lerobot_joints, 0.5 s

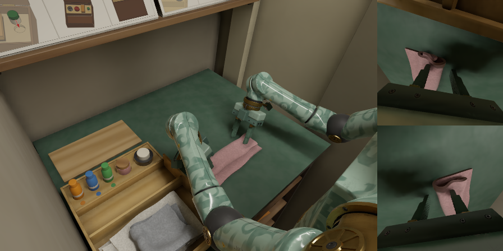R joints 35 18 -19 82 97 -129 -19, 480 -179 823, -13 40 -91, -99 2 15, 48. L joints 38 -8 -19 72 75 -129 -15, 480 8 824, -15 -38 -91, 99 -1 -16, 48. Torso joints 342. Base. Camera 134 416 1495, 53 -50 -69, -66 -75 4
{"right_j1.pos": 35.0, "right_j2.pos": 18.1, "right_j3.pos": -19.5, "right_j4.pos": 81.7, "right_j5.pos": 97.1, "right_j6.pos": -128.9, "right_j7.pos": -18.7, "right_grip.pos": 44, "left_j1.pos": 37.6, "left_j2.pos": -8.1, "left_j3.pos": -19.0, "left_j4.pos": 72.4, "left_j5.pos": 74.5, "left_j6.pos": -129.4, "left_j7.pos": -15.4, "left_grip.pos": 44, "t1.pos": 342.3, "forward.pos": 0.0, "left.pos": 0.0, "turn_left.pos": 0.0}

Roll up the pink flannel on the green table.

{"right_j1.pos": 34.6, "right_j2.pos": 17.8, "right_j3.pos": -19.4, "right_j4.pos": 81.5, "right_j5.pos": 96.1, "right_j6.pos": -128.2, "right_j7.pos": -19.5, "right_grip.pos": 44, "left_j1.pos": 37.3, "left_j2.pos": -7.9, "left_j3.pos": -19.3, "left_j4.pos": 72.5, "left_j5.pos": 73.6, "left_j6.pos": -128.2, "left_j7.pos": -16.3, "left_grip.pos": 44, "t1.pos": 342.0, "forward.pos": -0.1, "left.pos": 0.0, "turn_left.pos": 0.0}
